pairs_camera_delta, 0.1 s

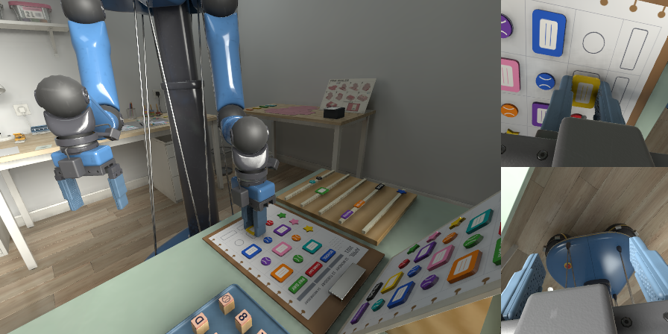R -332 78 518, 5 93 37, -100 3 6, 94. L 10 142 561, 6 93 37, -67 -24 70, 27. Base. Camera 362, -5 -93 -37

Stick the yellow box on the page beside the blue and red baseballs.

R: position x=+0 y=+0 z=+0 | L: position x=+0 y=+4 z=+1 rotation rx=-0.1 ry=+0.0 rz=+0.0 grip=+10 | base forward=+0 left=+0 turn_left=+0.0
